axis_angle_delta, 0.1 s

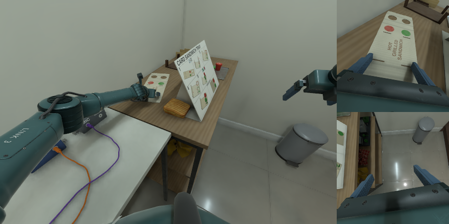R 524 -414 196, 49 -17 -85, -22 -97 7, 110. L 783 193 16, 83 -3 -55, -4 -100 0, 106. Base. Head 6 40. Camera 113 9 445, 76 8 -64, 10 -99 0

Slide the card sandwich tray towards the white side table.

right position: 0.0 0.0 0.0
left position: -1.3 -0.5 -0.3; rotation: -0.16 0.24 -0.96 3.6; gripper: 10.6
base: 0.0 0.0 0.0
